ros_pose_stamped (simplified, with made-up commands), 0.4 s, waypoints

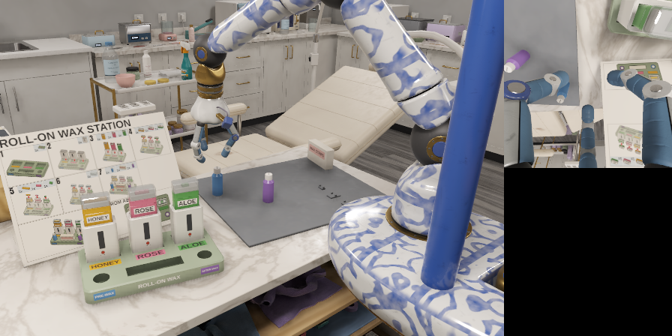R 542 201 212, 12 -5 -99, 59 80 3, 54, tips 0 -35 146, 31 17 146, -30 17 147. Base. Camera -363 748 622, 74 -55 -39, -59 -80 1
pose: {position: {x: 0.5419, y: 0.2012, z: 0.2122}, orientation: {x: 0.314, y: 0.948, z: -0.003, w: 0.062}}
gripper: {position: 0.0538}
thumb: {thumb_x: 0.0000, thumb_y: -0.0348, thumb_z: 0.1460}
index: {index_x: 0.0306, index_y: 0.0174, index_z: 0.1463}
middle: {middle_x: -0.0302, middle_y: 0.0172, middle_z: 0.1466}
base: {forward: 0.0000, left: 0.0000, turn_left: 0.000}

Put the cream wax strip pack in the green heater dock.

pose: {position: {x: 0.5707, y: 0.0517, z: 0.1892}, orientation: {x: 0.458, y: 0.886, z: 0.000, w: 0.070}}
gripper: {position: 0.0536}
thumb: {thumb_x: 0.0000, thumb_y: -0.0349, thumb_z: 0.1460}
index: {index_x: 0.0306, index_y: 0.0175, index_z: 0.1462}
middle: {middle_x: -0.0307, middle_y: 0.0170, middle_z: 0.1465}
base: {forward: 0.0000, left: 0.0001, turn_left: 0.000}
